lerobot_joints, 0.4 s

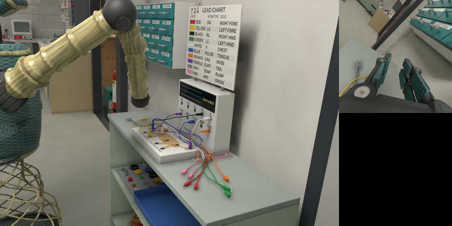R joints 134 27 21 122 105 -42 -26, 712 -4 927, 43 88 -19, 81 -29 50, 32. Torso joints 495. Base. Camera 55 -1498 1328, 47 84 -29, 88 -48 4
{"j1.pos": 134.2, "j2.pos": 27.5, "j3.pos": 21.4, "j4.pos": 122.3, "j5.pos": 104.9, "j6.pos": -42.1, "j7.pos": -26.3, "grip.pos": 29, "t1.pos": 494.9, "forward.pos": 0.0, "left.pos": 0.0, "turn_left.pos": 0.0}

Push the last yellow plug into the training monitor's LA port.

{"j1.pos": 131.8, "j2.pos": 22.0, "j3.pos": 24.7, "j4.pos": 126.1, "j5.pos": 136.0, "j6.pos": -44.8, "j7.pos": -29.9, "grip.pos": 39, "t1.pos": 495.4, "forward.pos": 0.0, "left.pos": 0.0, "turn_left.pos": 0.0}
